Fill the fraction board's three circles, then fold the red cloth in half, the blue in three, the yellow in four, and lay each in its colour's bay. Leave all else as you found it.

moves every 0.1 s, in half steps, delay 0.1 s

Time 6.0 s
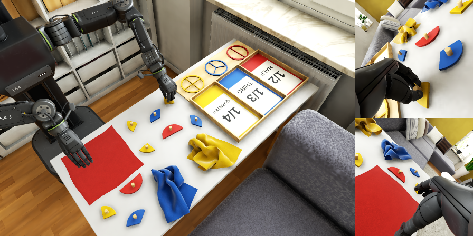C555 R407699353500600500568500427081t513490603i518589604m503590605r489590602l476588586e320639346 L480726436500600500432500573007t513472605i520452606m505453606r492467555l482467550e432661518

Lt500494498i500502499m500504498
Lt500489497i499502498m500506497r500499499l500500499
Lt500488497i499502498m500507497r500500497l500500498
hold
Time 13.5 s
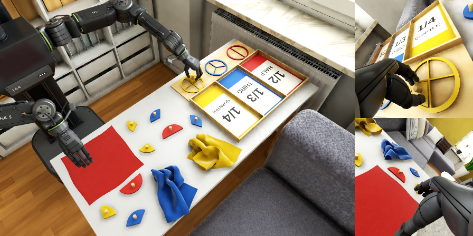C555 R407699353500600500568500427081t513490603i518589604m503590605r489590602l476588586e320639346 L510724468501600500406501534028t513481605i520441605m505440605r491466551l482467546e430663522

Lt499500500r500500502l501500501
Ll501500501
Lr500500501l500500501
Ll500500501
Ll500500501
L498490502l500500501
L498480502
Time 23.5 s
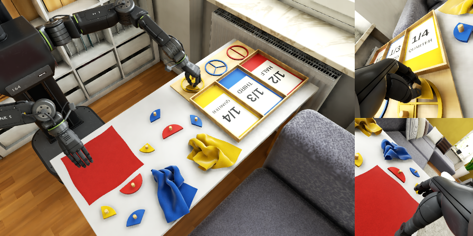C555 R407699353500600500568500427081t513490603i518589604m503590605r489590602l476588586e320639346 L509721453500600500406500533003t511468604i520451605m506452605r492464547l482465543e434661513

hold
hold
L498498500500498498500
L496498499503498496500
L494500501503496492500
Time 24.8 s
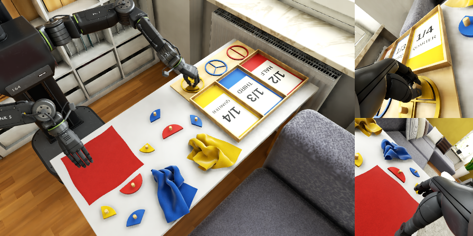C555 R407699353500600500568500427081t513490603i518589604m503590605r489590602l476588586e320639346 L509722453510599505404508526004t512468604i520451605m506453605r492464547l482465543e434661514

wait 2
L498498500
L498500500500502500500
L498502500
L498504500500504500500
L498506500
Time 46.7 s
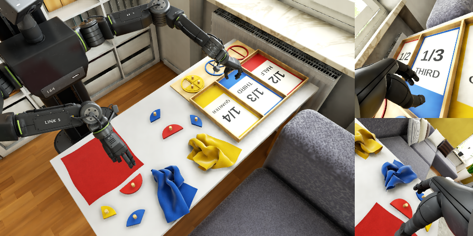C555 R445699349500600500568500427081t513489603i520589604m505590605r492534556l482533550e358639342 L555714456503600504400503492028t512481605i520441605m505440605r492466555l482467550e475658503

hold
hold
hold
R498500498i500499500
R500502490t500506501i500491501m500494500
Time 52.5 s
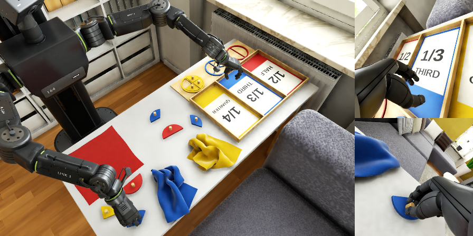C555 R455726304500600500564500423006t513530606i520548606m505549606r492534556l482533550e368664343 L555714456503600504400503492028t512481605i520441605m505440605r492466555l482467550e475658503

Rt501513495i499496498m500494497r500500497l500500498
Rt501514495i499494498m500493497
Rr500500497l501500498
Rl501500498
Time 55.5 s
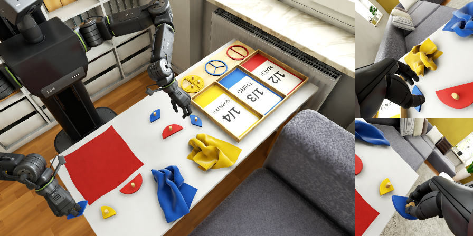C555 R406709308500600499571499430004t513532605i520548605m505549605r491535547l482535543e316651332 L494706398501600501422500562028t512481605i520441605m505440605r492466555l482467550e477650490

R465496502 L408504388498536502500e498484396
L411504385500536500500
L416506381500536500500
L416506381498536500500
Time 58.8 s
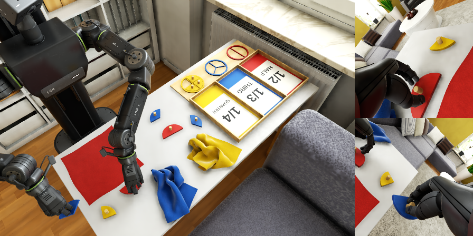C555 R401709308500600500572500431004t513532605i520548605m505549605r491536547l482535543e309651333 L450726332500600500473500596028t512481605i520441605m505440605r492466555l482467550e459663427

L499498506i500505500m500505500
Lt500494500i500506500m500505500
L499498504t500494500i500506500m500505500
Lt500494500i500506500m500505500
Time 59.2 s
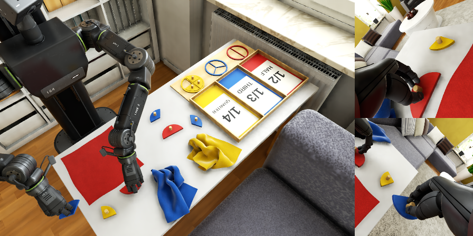C555 R401709308500600500572500431004t513532605i520548605m505549605r491536547l482535543e309651333 L450726333500600500473500596016t512474605i520447606m505445605r492466555l482467550e459663427

Lt500494500i499506500m500505500
Lt500494500i499506500m500505500
Lt500497499i499502499m500501500
Lt501493497i499504498m500502498
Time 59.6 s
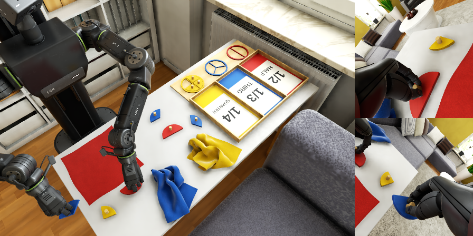C555 R401709308500600500572500431004t513532605i520548605m505549605r491536547l482535543e309651333 L450726333500600500473500596005t512469606i520452606m505451606r492466555l482467550e459663427

R502498502 Lt502488495i499506497m500504497r500500498l500500498
Lt502485494i499507497m500506497
Lr500500498l501500498
Lt501488496r500500498l501499498
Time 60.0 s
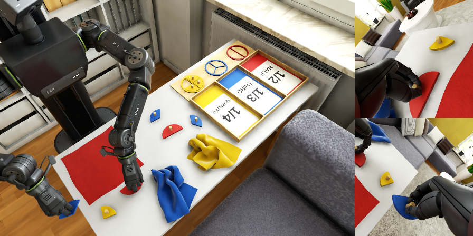C555 R401709308500600500572500431004t513532605i520548605m505549605r491536547l482535543e309651333 L450726333500600500473500596003t512468604i521453605m505451605r492466554l482467548e459663427

Lt501492497i498505498m500505498r500500498
Lr500500498l500500498
Lr500500498l500500498
Lm500504498r500500498
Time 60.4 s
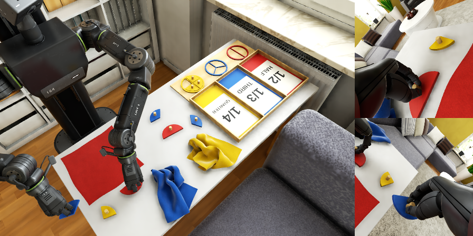C555 R401709308500600500572500431004t513532605i520548605m505549605r491536547l482535543e309651333 L450726333500600500473500596004t512468604i520453605m505451605r492466551l482466546e459663427

hold
Li499505499r500499498l500499499
hold
hold
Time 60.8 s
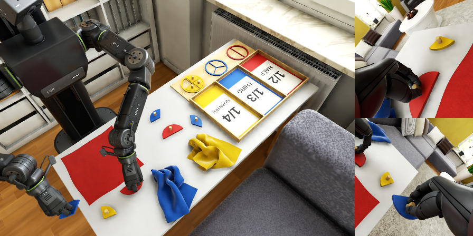C555 R401709308500600500572500431004t513532605i520548605m505549605r491536547l482535543e309651333 L450726333500600500473500596004t512468604i520453606m505451605r492465549l482465544e459663427

R499498504 L499490504e498494498
R499498506 L499482504r499499499l500500499e500486502
R500496510 L497466506e500478500
R500494514 L497450506e501470504
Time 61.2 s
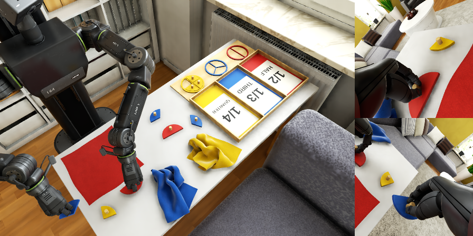C555 R401708308500600500572500431004t513532605i520548605m505549605r491536547l482535543e309651333 L450725333500600500473500596004t512468604i520453606m505451605r491464548l482465543e459662427

R501494518 L497438508
R502492521 L498432510500498500500
R504494525500498500500 L500438520500492500500
R509494532500494500500 L504446533500484500500
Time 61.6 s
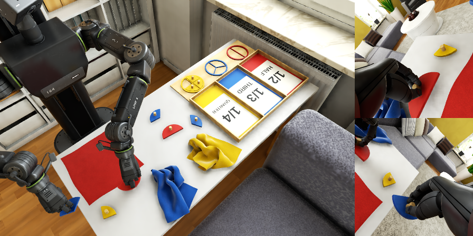C555 R401708310500600500572500431004t513532605i520548605m505549605r491536547l482535543e309651333 L449716334500600500473500596004t512468604i520453606m505451605r491464547l482465543e460657428

R511494539500490500500 L512460549500474500500
R516494546500486500500 L517470562500466500500
R520494548500486500500 L520478571500460500500t502489497i499506498m500505498
R519496550500484500500 L521484575500456500500t502488496e523468545
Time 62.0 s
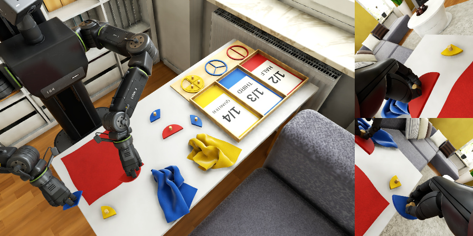C555 R403707316500600500576500435004t513532605i520548605m505549605r491536547l482535543e310650333 L451710341500600500460500592004t512468604i520453606m505451605r491464547l482465543e462651433

R521496551500484500500 L523484577500454500500t502487496i498506497m500506498e521472542
R519496550500484500500 L523486577500454500500t502488496e517472540
R519496550500484500500 L523486575500456500500e516476537
R518496546500486500500 L520488571502460500500i499507498m499507497
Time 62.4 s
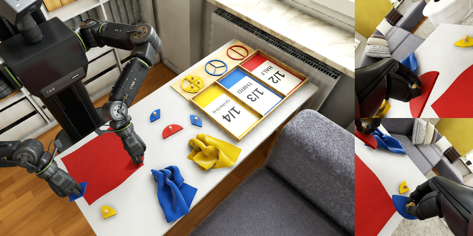C555 R406707323500600500581500441004t513532605i520548605m505549605r491536547l482535543e312650333 L454708352500600499440501580003t513468605i520453605m505451605r491464547l482465543e466647440

R516496537500488500500t500512495i499495498m499493497 L516490558502466500500
R511496528500490500500 L512492545502476500500
L507496528502484500500
Lt501490497i498505498m500505498
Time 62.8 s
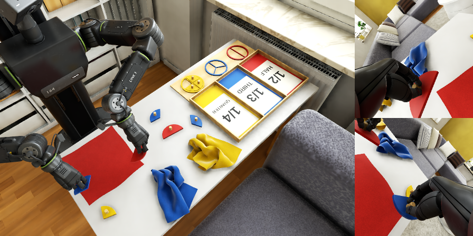C555 R408706328500600500584500447004t513532604i520548605m504549605r491536547l482535543e314649333 L457706360500600499427501569002t513468604i521454606m504451605r491464547l482465543e468644445

Lt501492497i498504498m501504498
R499498504
hold
hold
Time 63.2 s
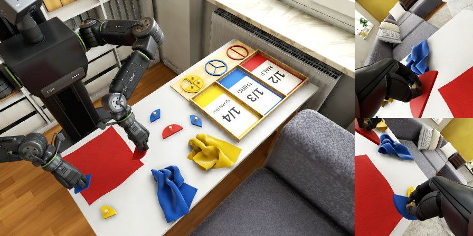C555 R408706329500600500585500447003t513533604i520548605m504549605r491536547l482535543e314649332 L457706361500600500426500567003t513468604i520453605m505451605r491464547l482465543e468644446

R500498502 L500498502
B501506504
B504517512
Lt501491497m499505497 B506531520
B508542528
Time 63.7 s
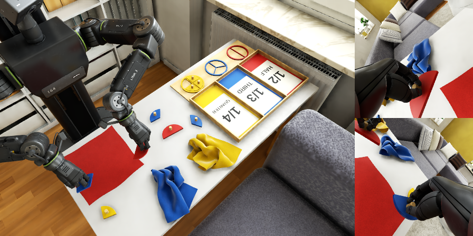C555 R412706331500600500586500448003t513533604i520548605m504549605r491536547l482535543e318649333 L460706364501600501425500566003t513468604i520453605m505451605r491464547l482465543e471644449

B509552535
Lm500505498 B511559540
B511565543
B511567544
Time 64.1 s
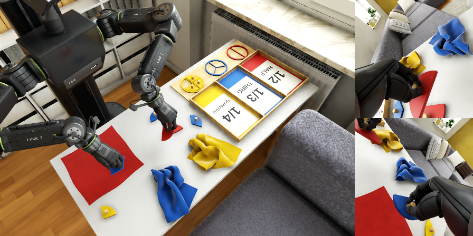C555 R441706349500600500590500457003t513533604i520548605m504549605r491536547l482535543e347649342 L486706386500600500419500558003t513468604i520453605m504451605r491464547l482465543e488644472

Rt500511496i499494498 B511566544
B511562542
Lt500490497i499505498 B510557538
B509549533
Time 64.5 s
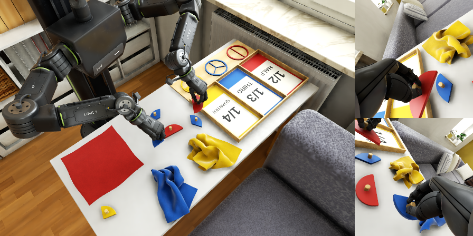C555 R476706377500600500595500468003t513533604i520548605m504549605r491536547l482535543e384649358 L517706419500600500412500548003t513468604i520453605m504451605r491464547l482465543e507643504

Lm500506498 B507538526
B505526518
Lt500492498i499504499m501505498 B503513509
hold
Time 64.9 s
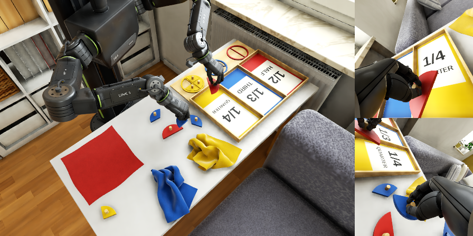C555 R497706397500600499597500476003t513533604i520548605m504549605r491536547l482535543e405649370 L533706442500600500409500541003t512468604i520453605m504451605r491464547l482465543e517643525

hold
hold
hold
hold
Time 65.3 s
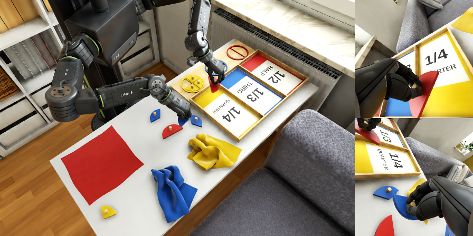C555 R497706397500600500597500476003t513533604i520548605m504549605r491536547l482535543e407649371 L533706442500600500408500540003t512468605i521454605m505450605r491464547l482465543e518644526

hold
hold
L504500513500496500500
L509500528500492500500
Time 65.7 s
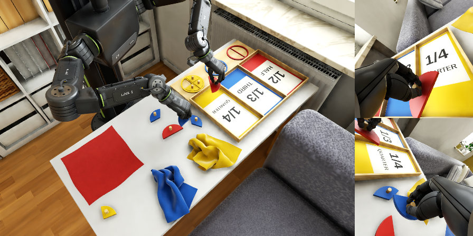C555 R497706397500600500597500476003t513533604i520548605m504549605r491536547l482535543e407649371 L534706443500600500408500540003t512468605i521454605m505450605r491464547l482465543e518644526

L519502554500482500500e502494535
L529504578500476500500t501491497e499482549
L537506598500468500500e497478562
L541508611500464500500e498484571
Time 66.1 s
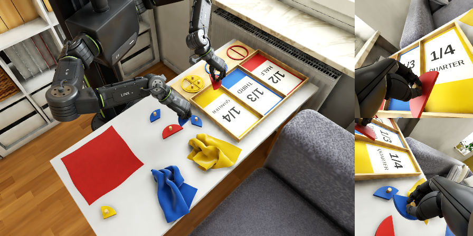C555 R497706397500600500597500476003t513533604i520548605m504549605r491536547l482535543e407649371 L536707449500600500406500534003t512468605i521454605m506450605r491464547l482465543e518643531

L542508617500462500500t502490496m499507497e498496577
L542508619500462500500t502489496i498505498e498506581
L544508620500462500500t502488496e494506578
L544510620500460500500t501489496i498506498e492512578
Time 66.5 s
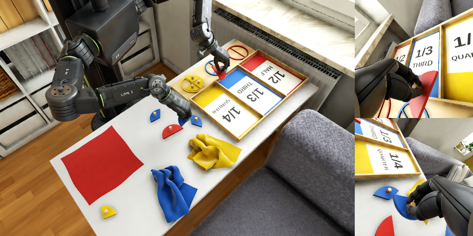C555 R497706397500600500597500476003t513533604i520548605m504549605r491536547l482535543e407649371 L543708465500600500401500515003t513467605i520453605m505451605r491464547l482465543e518641543

L544510620502460500500e492522580
L544510618502462500500e490526577
L547512612502466500500e487524573
L548514604502470500500
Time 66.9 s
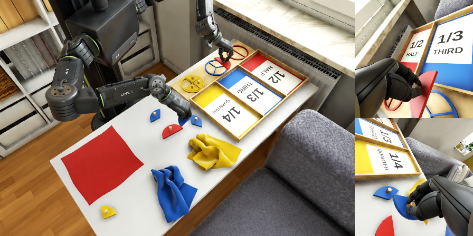C555 R497706397500600500597500476003t513533604i520548605m504549605r491536547l482535543e407649371 L550710483500600499400500495003t513467604i520453606m504451605r491464547l482465543e517644555

L552518595500478498500
L554522585500484498500
L555524577500490500500
L556526573500492500500
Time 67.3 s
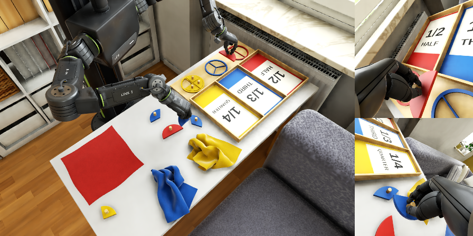C555 R497706397500600500597500476003t513533604i520548605m504549605r491536547l482535543e407649371 L557712497500600500402500483003t513467604i520453606m504451605r491464547l482465543e514647565

L555526569e491518529
L552526564502496498500
Rt500510497m501492496 L541520552500496498500
L532514538
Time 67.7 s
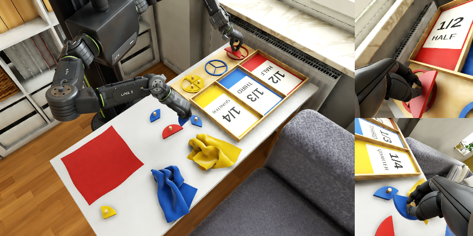C555 R497706397500600500597500476003t513533604i520548605m504549605r491536547l482535543e407649371 L566717509499600500402499478003t513467604i520453606m504451605r491464547l482465543e513650571

L518508524
hold
hold
Lt500489496
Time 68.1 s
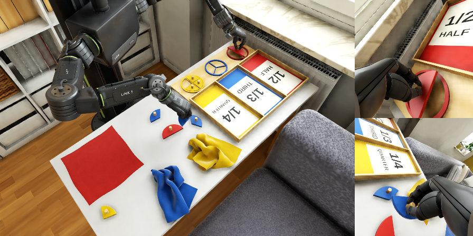C555 R497706397500600500597500476004t512531605i520547604m506549605r491536547l482535543e407649371 L571719514500600499403500477003t513467604i520453606m504451605r491464547l482465543e512652573

hold
Rt501512496m499493497
hold
Lt500491497i499505498
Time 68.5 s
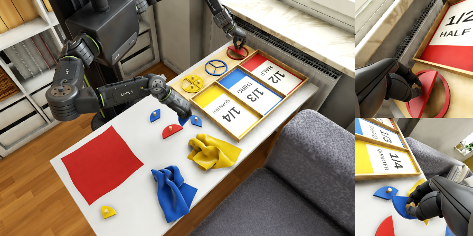C555 R497706397500600500597500476004t512531605i520547604m506549605r491536547l482535543e407649371 L571719514500600500403500477003t512467604i520453606m504451605r491464547l482465543e512652573

Lt500493498i499504498m500506497
hold
hold
L496498499m501505498
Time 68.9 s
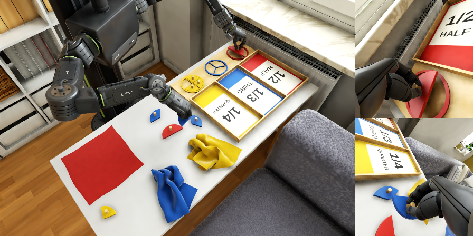C555 R497706397500600500597500476004t512532605i520547604m505549605r491536547l482535543e407649371 L571719514500600500403500477003t512468605i520453605m504451605r491464547l482465543e512652573

hold
hold
L498498500
hold
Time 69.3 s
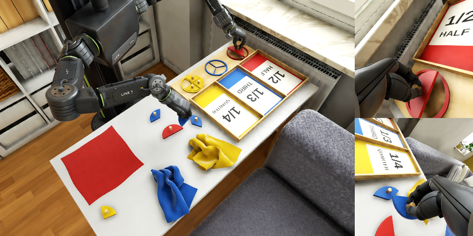C555 R497706397500600500597500476004t512532605i520547604m505549605r491536547l482535543e407649371 L570719514500600500403500477004t512468605i520454605m505451605r491464547l482465543e512652573

hold
L502498502502500500500
L505500507
L512502514502502500500
L519504520504504501500
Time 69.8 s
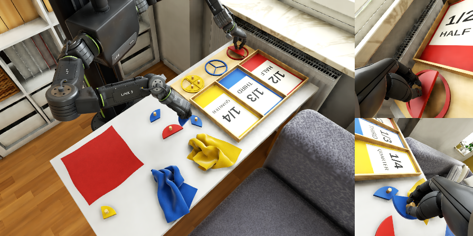C555 R497706397500600500597500476004t512532605i520547604m505549605r491536547l482535543e407649371 L571719514500600500403500477004t512468605i520454605m505451605r491464547l482465543e512652572

Rt502512496m499492496 L524506525504504501500
L524508525504506501500
L520510522i500503499m499506497
L513512517502504500500
